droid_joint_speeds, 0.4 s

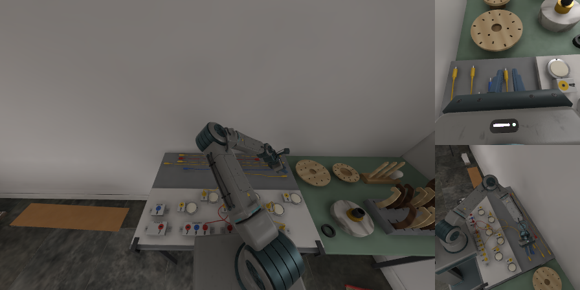R joints -27 69 -58 111 23 18 67, 494 -292 83, -7 -71 -70, -100 7 3, 20. Torso joints 569. Base. Camera 6 144 785, 72 -5 -69, -7 -100 0

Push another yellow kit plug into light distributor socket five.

[0.01, 0.15, -0.01, -0.07, 0.06, -0.01, 0.11, 0.82, 0.000, 0.000, 0.000, 0.000]
